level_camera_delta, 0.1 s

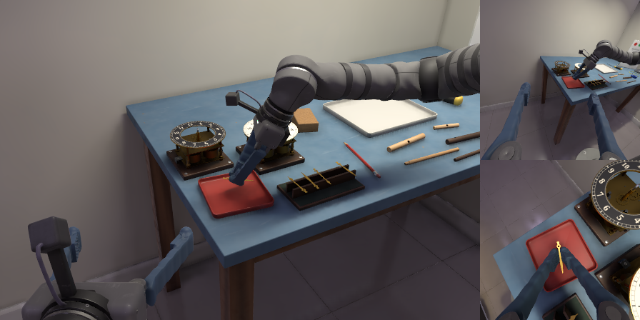R -5 530 772, -46 89 -1, -3 0 100, 3. L -136 362 386, 2 26 97, 100 -1 -2, 124. Camera 578, 0 53 85, 100 0 0

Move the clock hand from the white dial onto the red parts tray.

R500512500500500505497 L500500500
